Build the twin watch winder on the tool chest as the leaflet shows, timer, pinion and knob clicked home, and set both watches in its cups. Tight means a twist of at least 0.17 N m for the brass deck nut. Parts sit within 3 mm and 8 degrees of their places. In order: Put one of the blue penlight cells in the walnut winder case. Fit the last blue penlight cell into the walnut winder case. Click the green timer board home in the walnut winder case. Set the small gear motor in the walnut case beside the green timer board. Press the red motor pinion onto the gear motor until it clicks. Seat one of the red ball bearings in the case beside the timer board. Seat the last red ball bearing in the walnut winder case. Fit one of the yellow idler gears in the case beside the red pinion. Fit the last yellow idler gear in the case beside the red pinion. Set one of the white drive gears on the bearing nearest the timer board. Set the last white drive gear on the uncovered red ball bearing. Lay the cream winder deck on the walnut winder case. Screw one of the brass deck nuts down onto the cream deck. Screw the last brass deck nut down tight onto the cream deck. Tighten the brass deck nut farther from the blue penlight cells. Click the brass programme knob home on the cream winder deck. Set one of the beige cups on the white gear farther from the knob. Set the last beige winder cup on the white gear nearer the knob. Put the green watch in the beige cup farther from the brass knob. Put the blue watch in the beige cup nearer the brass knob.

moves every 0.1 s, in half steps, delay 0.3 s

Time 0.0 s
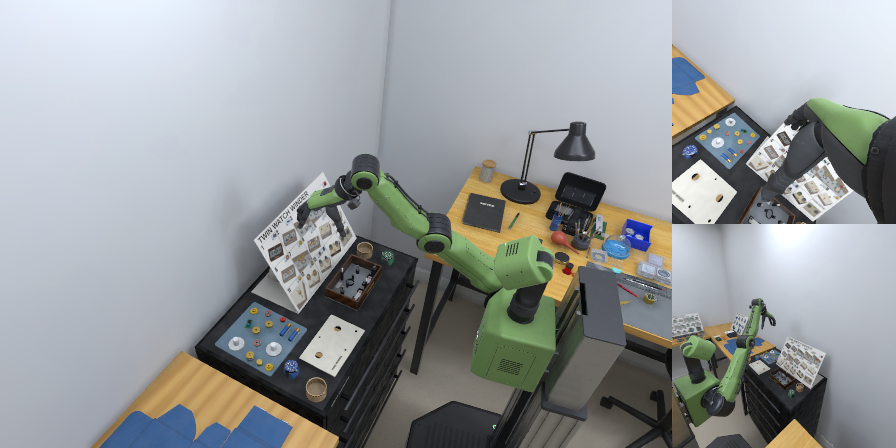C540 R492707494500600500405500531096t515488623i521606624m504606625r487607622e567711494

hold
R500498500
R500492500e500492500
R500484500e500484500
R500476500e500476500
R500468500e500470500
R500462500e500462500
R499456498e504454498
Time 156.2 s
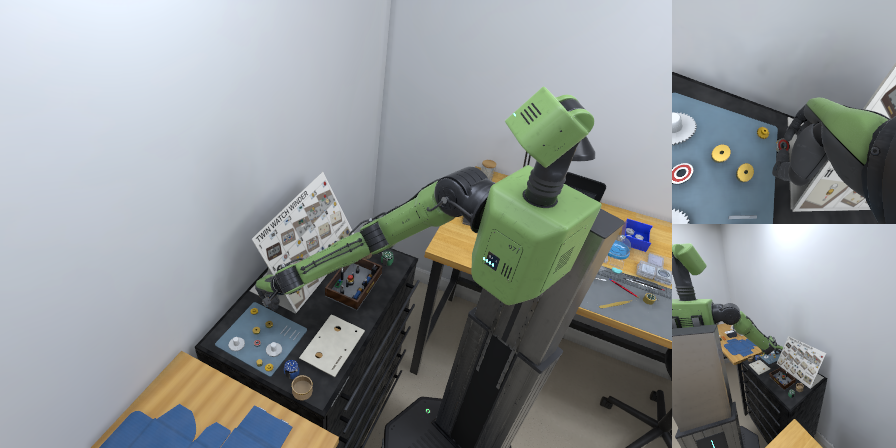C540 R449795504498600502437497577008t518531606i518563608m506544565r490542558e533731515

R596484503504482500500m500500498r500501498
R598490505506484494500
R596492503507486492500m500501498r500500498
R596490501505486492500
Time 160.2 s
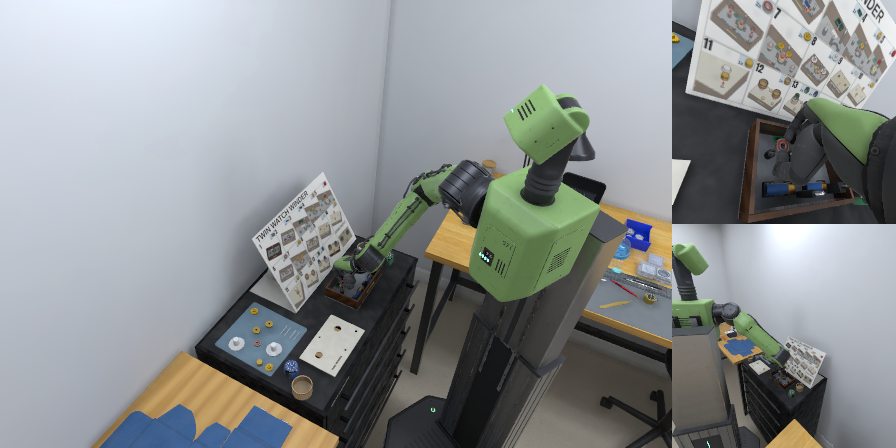C540 R510801529501600499440501580007t518530607i518562608m506544567r490541559e574717553

R500512498
R498514498
R498512498498500498500
Rt500501500i501496498m500500501r500500501
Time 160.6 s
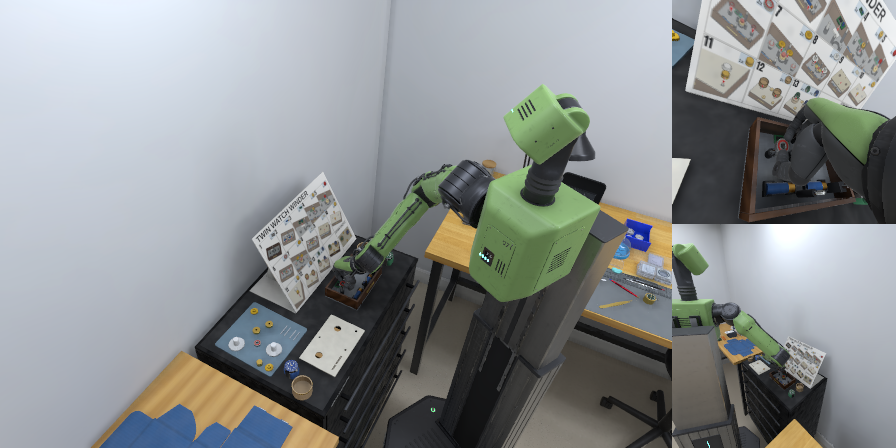C540 R510802529502600499440502580007t518530607i518562608m506544567r490541559e574718553

hold
R498502502i501498499
hold
Rt500503498i500498499m500501499r500500499
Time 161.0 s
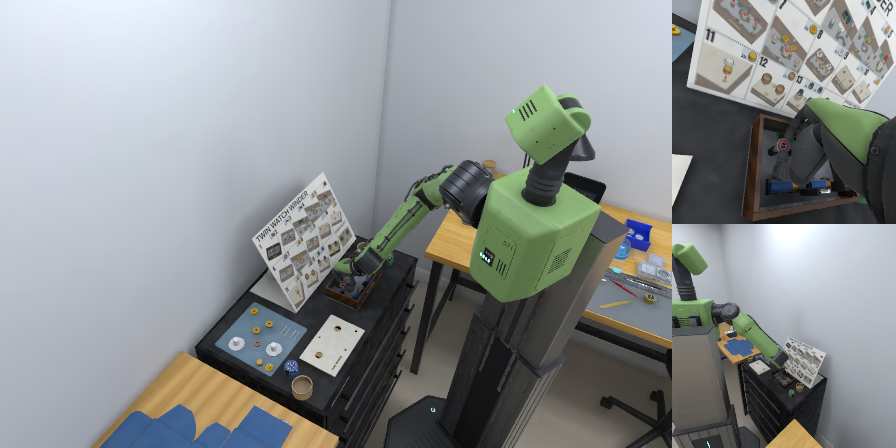C540 R510803528502600498440503580007t517530607i518561607m506544567r490541560e575720551

R498510502t500504498i500497499m500501498r500501498
R498518502500502498500t500505497m500500497r500501497
R498516502t500504498m500500497
Rt501503499
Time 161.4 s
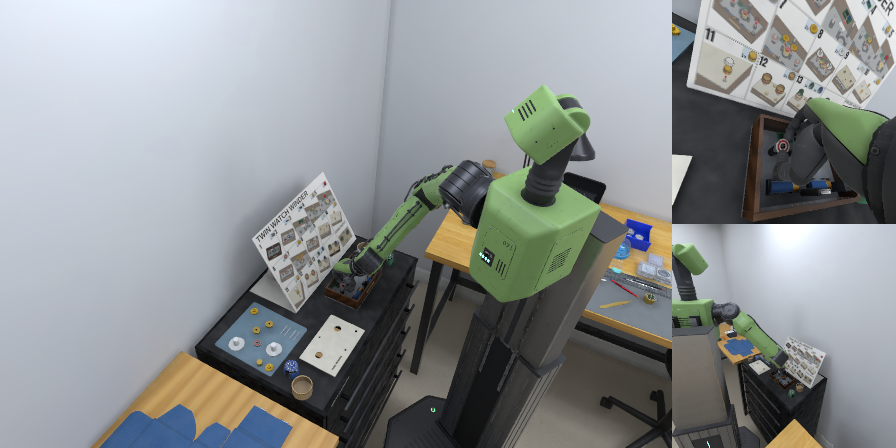C540 R510804528503600498440503580007t517530607i518561606m506544567r490542559e575720551

Rr500500499
Ri501494499
R496502502500500500500
hold
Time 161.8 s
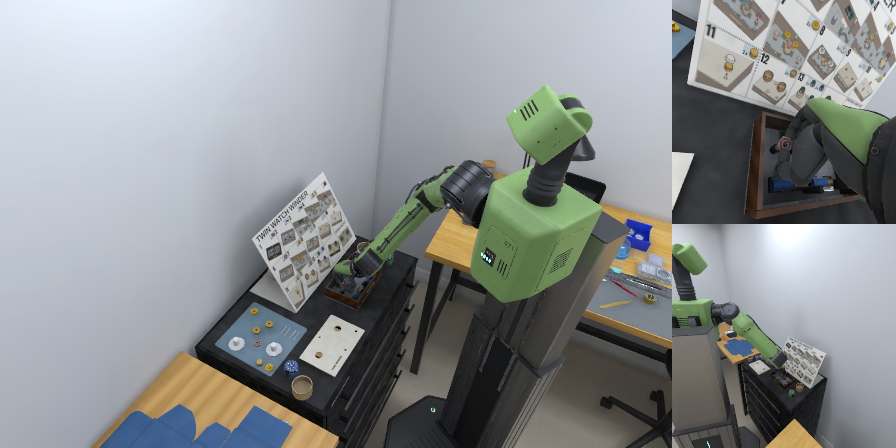C540 R510805528503600498441504580007t516532604i518564608m506544564r490542557e575721550

R496502502
Ri501493496m500501499r500501499
R498500500
hold
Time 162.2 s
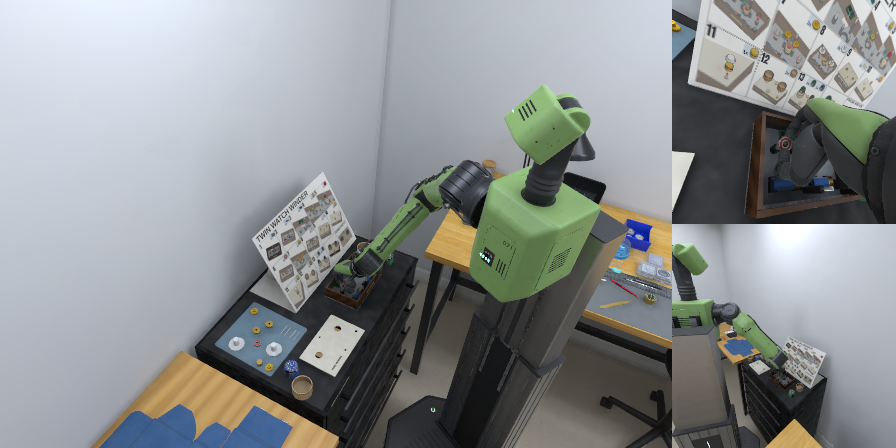C540 R510805528503600497441504580007t517532605i518563608m506544564r490542557e575721550

hold
hold
R500500500
hold
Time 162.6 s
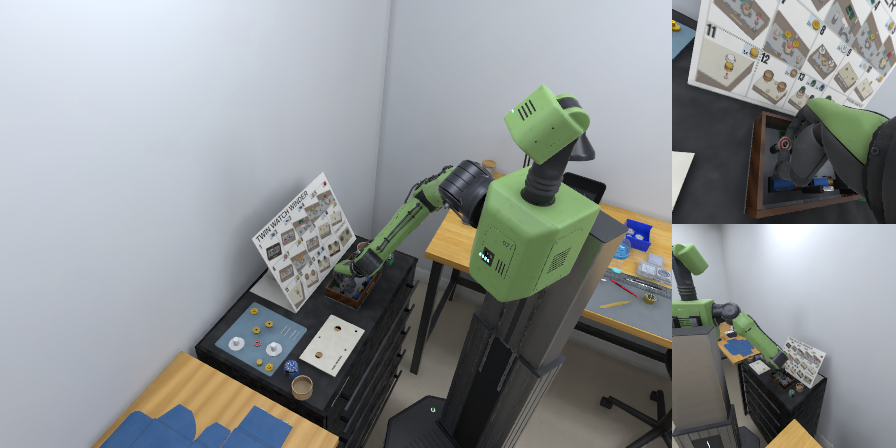C540 R510805528503600498441504580007t517532605i518563608m506545563r490543556e575721550

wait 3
R498502500t501501500i501496498
R496506504t500500501i500499500
R494508506t500498500i500501500
Rt500496501i500502500
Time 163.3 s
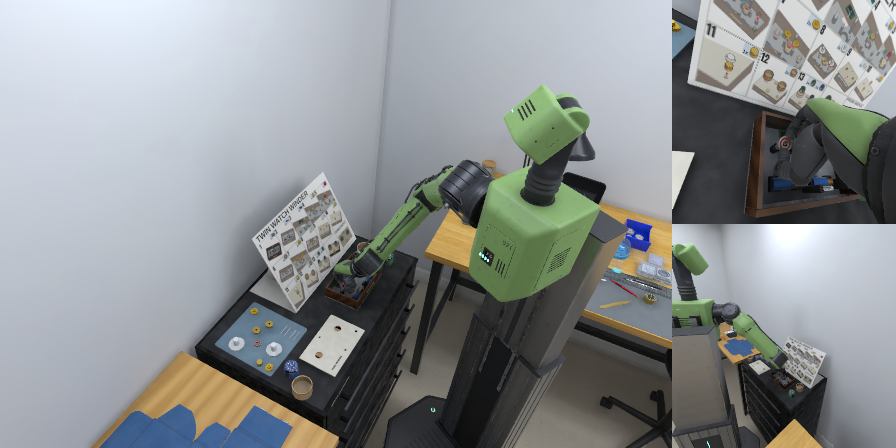C540 R510805528503600497441504580007t517532604i518564608m506545563r490543556e575721550

Rt500496501i500503499
Rt500497501
hold
Ri499504501
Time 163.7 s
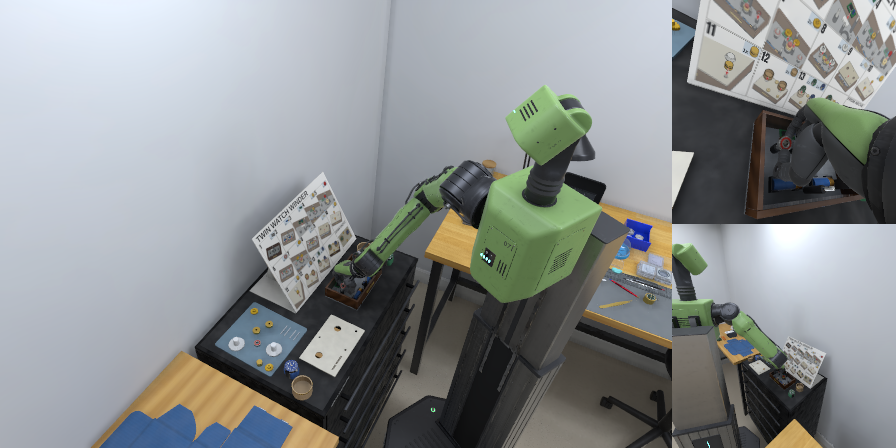C540 R510805528503600498441504580011t517529604i518565607m506545563r490543556e575721550

Ri499505502
hold
Ri499506502
hold
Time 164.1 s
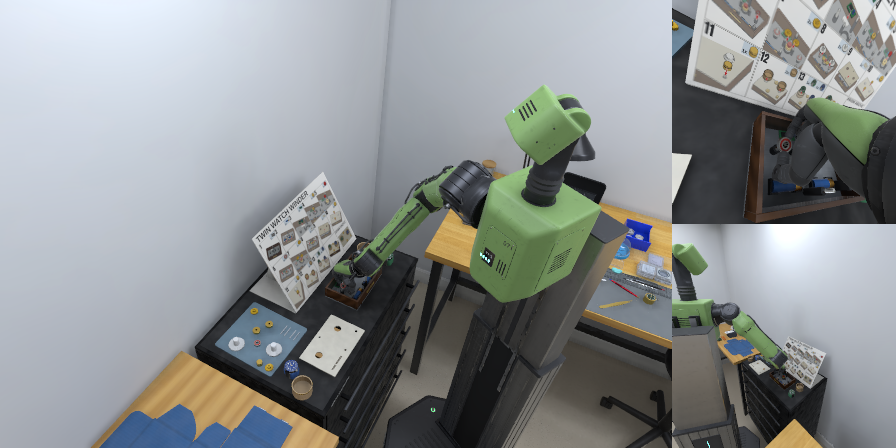C540 R510805528503600498441504581012t517528605i518565607m506545563r490543556e575721550

R498498500500496500500
R496486502502488500500i499506502
R496470502502482502500i499505501
R498458500502476504500
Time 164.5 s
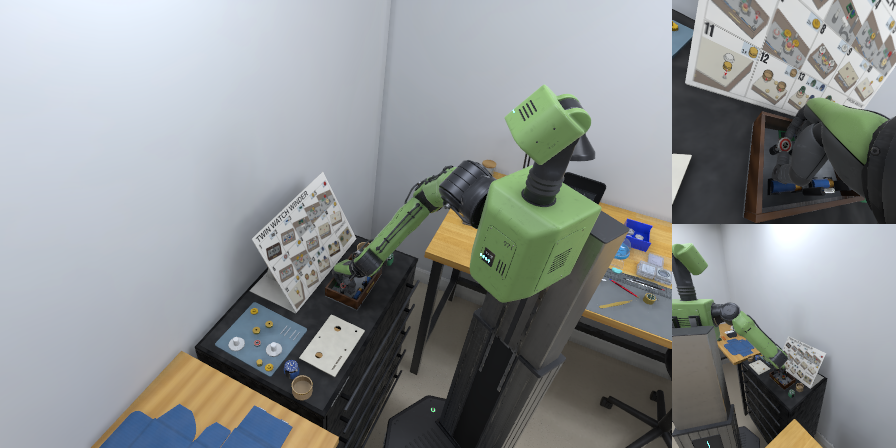C540 R510805529503600498441503580013t517528605i517566607m506545563r490543556e575721550

R502456498500474502500t500500501i500498499m500499504r500498504
R502464496500476502500t500499501m500500506r500497506
R502476498500482500500i501496499m500500506r500497507
R500490498m500500506r500499506
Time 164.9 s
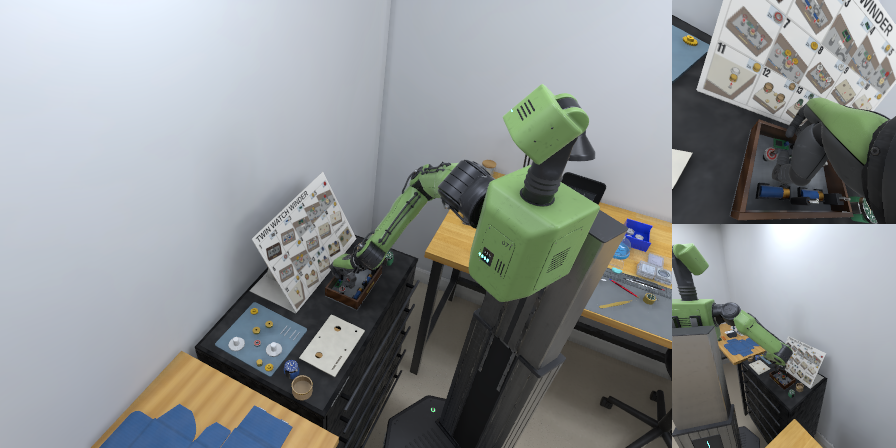C540 R509797529501600500428501569015t517528605i517571609m506545564r490543557e571710558

Rt500499501m500499505
Rm500499504
Rr500500501
hold
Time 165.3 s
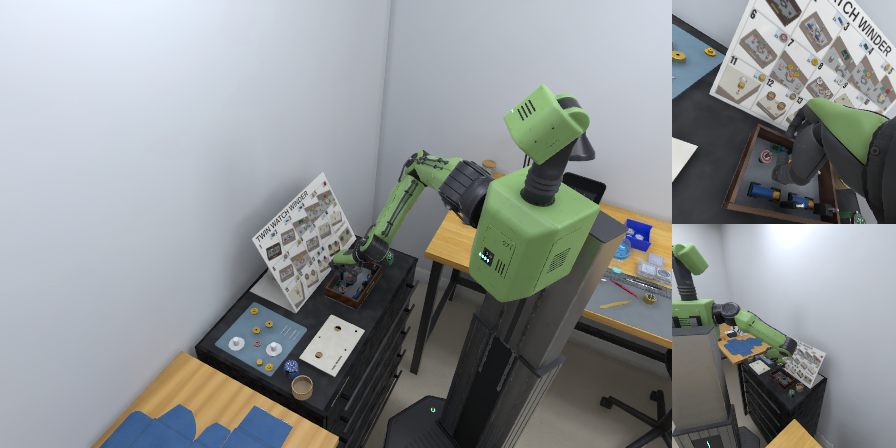C540 R509794529501600500423501563014t517527606i517567608m506544572r490540565e568704561

hold
R500500500r500500501
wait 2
B500500503
B500500514
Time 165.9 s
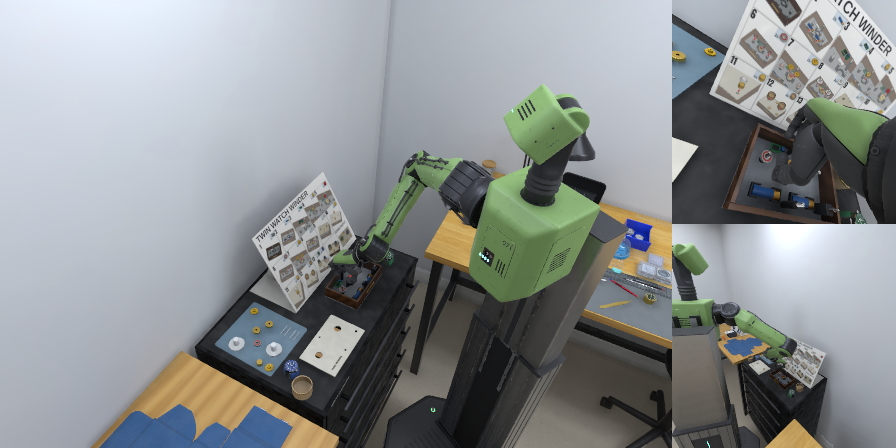C540 R509794529501600500423501564014t517526606i518567608m506544574r490540566e568704561

R500500500 B500500532
R498500498 B500500548
R498500496 B500500560
B500500566
B500500568
